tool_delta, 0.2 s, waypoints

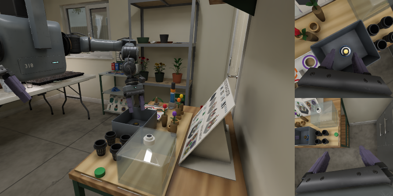R -350 149 380, 49 87 3, -22 15 -96, 94. L -53 314 760, 19 92 -34, -87 0 -49, 53. Base. Camera 436, 0 32 95, 100 0 0

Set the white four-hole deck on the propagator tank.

R500500500 L494486486503502492500 B500500500
